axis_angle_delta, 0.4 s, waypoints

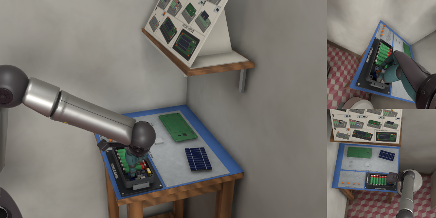R 488 -104 47, 1 4 -100, 44 90 4, 0, tips 15 36 125, 16 57 126, 7 43 69, -10 41 61, -21 40 55. Base. Camera -9 -928 771, 53 71 -47, 80 -60 0

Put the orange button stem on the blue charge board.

position: 0.0 0.0 -0.6; rotation: 0.00 0.00 1.00 7.5; gripper: 0.0; thumb: 0.1 0.4 -0.1; index: 0.1 -0.5 -0.1; middle: 0.0 0.0 0.1; ring: 0.0 0.0 0.0; little: 0.0 0.0 0.0
